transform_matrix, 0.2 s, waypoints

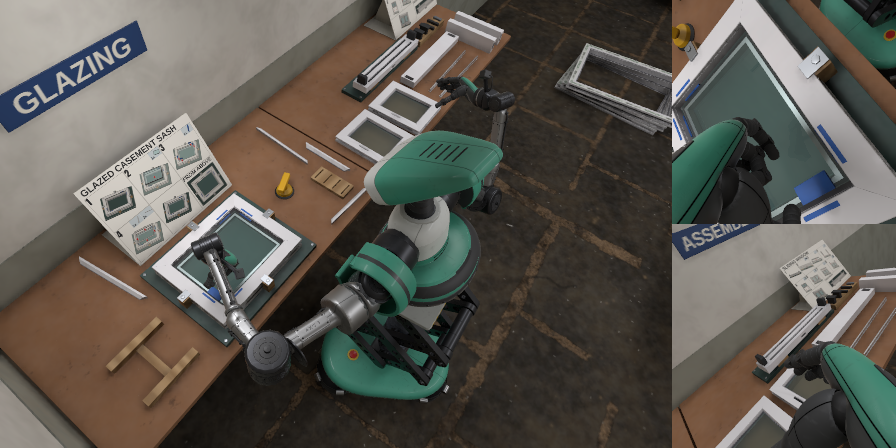R 252 -527 303, 78 35 -52, 41 -91 0, 96, tips 15 -12 123, 21 106 124, 4 106 125, -13 107 122, -28 104 102. L 465 372 99, 13 47 -87, -5 88 47, 32, tips 16 -15 108, 15 -80 109, 7 -44 74, -10 -40 66, -22 -39 59. Base. Camera -78 657 1263, 27 -47 -84, -82 -57 5
right matrix: 0.473 0.413 0.778 0.252 0.217 -0.911 0.351 -0.527 0.854 0.003 -0.520 0.303; gripper: 0.096; thumb: 0.015 -0.012 0.123; index: 0.021 0.106 0.124; middle: 0.004 0.106 0.125; ring: -0.013 0.107 0.122; little: -0.028 0.104 0.102
left matrix: -0.990 -0.046 0.130 0.465 0.020 0.883 0.470 0.372 -0.136 0.468 -0.873 0.099; gripper: 0.032; thumb: 0.016 -0.015 0.108; index: 0.015 -0.080 0.109; middle: 0.007 -0.044 0.074; ring: -0.010 -0.040 0.066; little: -0.022 -0.039 0.059
base: 0.000 0.000 0.000

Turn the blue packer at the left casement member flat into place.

right matrix: 0.473 0.413 0.778 0.253 0.217 -0.911 0.351 -0.527 0.854 0.003 -0.521 0.303
left matrix: -0.991 -0.036 0.129 0.466 0.015 0.927 0.375 0.393 -0.133 0.373 -0.918 0.077; thumb: 0.015 -0.014 0.108; index: 0.015 -0.079 0.109; little: -0.021 -0.039 0.059
